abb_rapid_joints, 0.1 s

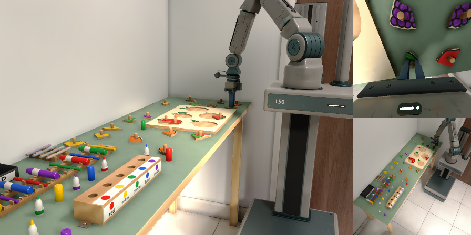R joints 133 43 11 124 -31 15 0, -159 -336 24, 0 0 -100, -100 8 0, 14. Torso joints 534. Base. Camera 1512 69 369, -89 -38 -24, -39 92 1
MoveAbsJ [132.8,43.1,11.2,124.4,-30.8,14.9,-0.2], vmax, fine, tool0;
g_MoveTo 13.8;
Set_torso [534.5];
Set_base [0.0,0.0,0.0];

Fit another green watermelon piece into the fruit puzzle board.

g_MoveTo 0.1;
Set_base [0.1,0.0,0.0];
